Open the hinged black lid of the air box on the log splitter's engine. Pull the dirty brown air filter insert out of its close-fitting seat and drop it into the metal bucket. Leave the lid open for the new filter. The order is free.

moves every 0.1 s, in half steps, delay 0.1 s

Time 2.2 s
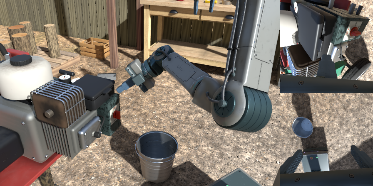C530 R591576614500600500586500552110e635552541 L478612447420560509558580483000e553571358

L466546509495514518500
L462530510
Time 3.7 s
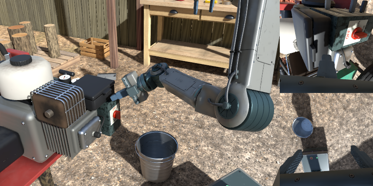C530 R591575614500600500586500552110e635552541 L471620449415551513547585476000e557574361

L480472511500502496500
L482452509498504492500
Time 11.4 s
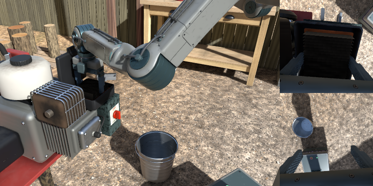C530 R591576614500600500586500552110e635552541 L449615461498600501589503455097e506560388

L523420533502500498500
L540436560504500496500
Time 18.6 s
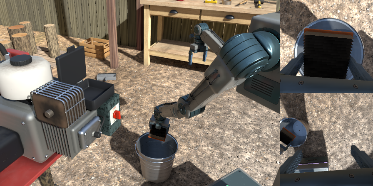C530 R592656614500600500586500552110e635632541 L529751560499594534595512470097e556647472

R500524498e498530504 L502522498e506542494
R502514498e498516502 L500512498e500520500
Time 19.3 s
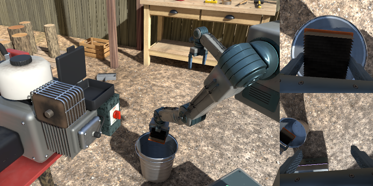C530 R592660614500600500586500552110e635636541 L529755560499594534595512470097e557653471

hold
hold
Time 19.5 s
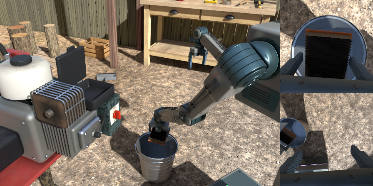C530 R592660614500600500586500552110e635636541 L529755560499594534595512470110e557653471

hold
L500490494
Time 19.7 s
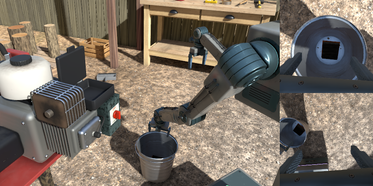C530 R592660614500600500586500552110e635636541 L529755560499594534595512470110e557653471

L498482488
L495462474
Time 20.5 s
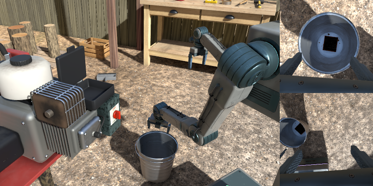C530 R592660614500600500586500552110e635636541 L527739549499594534595512470110e566664452

hold
hold
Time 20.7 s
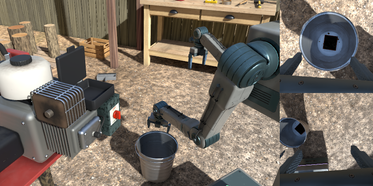C530 R592660614500600500586500552110e635636541 L527736547499594534595512470110e568666449

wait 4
L498498500
hold
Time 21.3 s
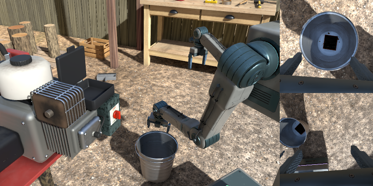C530 R591660614500600500586500552110e635636541 L527736547499594534595512470110e568666449

hold
hold
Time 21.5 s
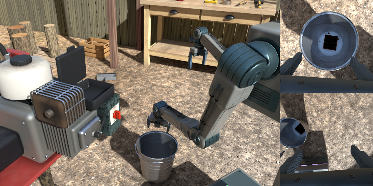C530 R591660614500600500586500552110e635636541 L526736547499594534595512470110e567665450

hold
hold
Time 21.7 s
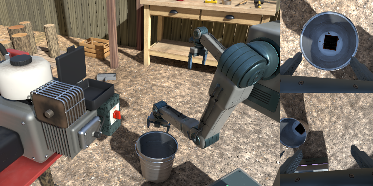C530 R591660614500600500586500552110e635636541 L526736547499594534595512470110e567665450

hold
hold
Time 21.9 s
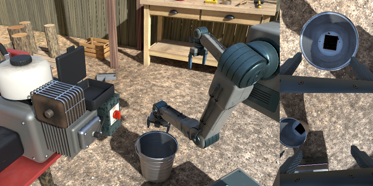C530 R592660614500600500586500552110e635636541 L526736547499594534595512470110e567665450

hold
hold
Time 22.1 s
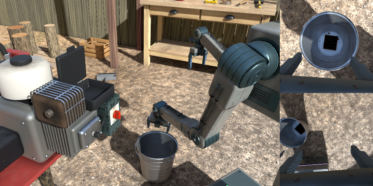C530 R592660614500600500586500552110e635636541 L526736547499594534595512470110e567665450

hold
hold
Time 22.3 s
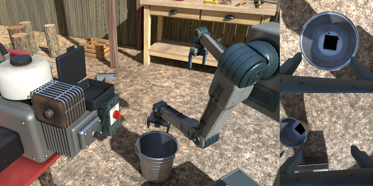C530 R592660614500600500586500552110e635636541 L526736547499594534595512470110e567665450

done
